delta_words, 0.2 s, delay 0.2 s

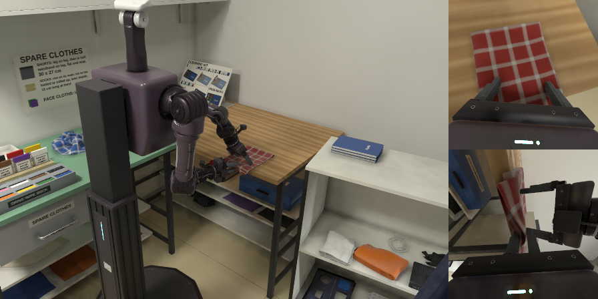R 76 853 1590, 85 3 52, 3 -100 2, 15. L 115 842 1649, 47 84 28, 52 0 -86, 96. Base. Camera 1661, 1 43 90, 100 -2 0

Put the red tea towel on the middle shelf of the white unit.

R right 2 down 1 away 1 close 1 L left 3 down 1 near 4 tipaway 0 open 1 B500500500
